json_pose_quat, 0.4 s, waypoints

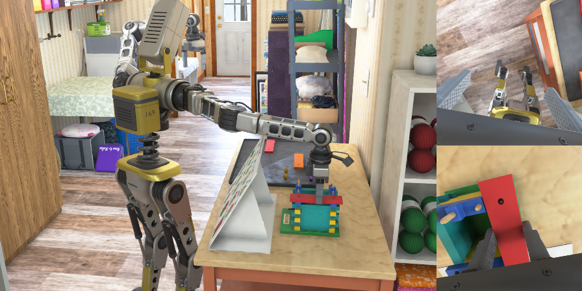R 52 -767 127, 0 0 -100, -83 -56 0, 39. L 381 133 403, 0 0 -100, 0 -100 0, 110. Base. Camera -1149 -1485 797, 68 65 -34, 69 -73 -3
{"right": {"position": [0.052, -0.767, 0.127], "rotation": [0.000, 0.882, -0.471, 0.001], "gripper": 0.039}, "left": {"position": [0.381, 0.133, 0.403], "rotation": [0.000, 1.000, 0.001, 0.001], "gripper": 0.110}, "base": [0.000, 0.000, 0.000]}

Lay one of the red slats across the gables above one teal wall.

{"right": {"position": [0.052, -0.767, 0.135], "gripper": 0.054}}
